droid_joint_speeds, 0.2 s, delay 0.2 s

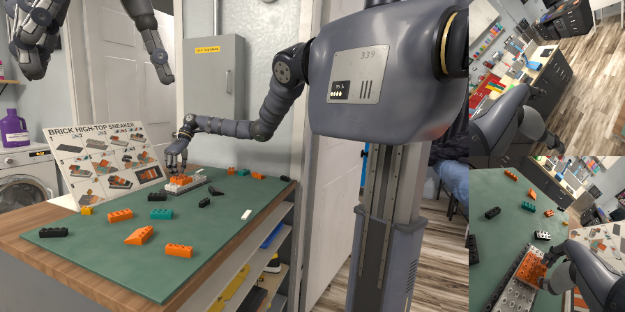R joints -24 43 56 75 80 -86 -75, 267 -649 80, 1 0 -100, 90 44 1, 24, tips 15 25 125, 24 65 126, 6 64 126, -10 40 66, -21 39 59. L joints 88 21 -65 91 54 -98 60, 606 53 398, 0 0 -100, -100 0 0, 96, tips 15 12 123, 21 -106 124, 4 -106 125, -13 -107 122, -28 -104 102. Torso joints 828. Base. Camera 651 352 371, -54 -82 -21, -84 54 2

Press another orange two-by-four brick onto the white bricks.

[0.00, 0.00, 0.00, 0.00, 0.00, 0.00, 0.00, 0.87, 0.001, 0.002, 0.002, 0.005, 0.003, 0.002, 0.000, 0.000, 0.000, 0.000, 0.000, 0.000, 0.000, 0.000, 0.000, 0.00, 0.00, 0.00, 0.00, 0.00, 0.00, 0.00, 0.00, 0.000, 0.000, 0.000, 0.000, 0.000, 0.000, 0.000, 0.000, 0.000, 0.000, 0.000, 0.000, 0.000, 0.000, 0.000, 0.000, 0.000, 0.000, 0.00]
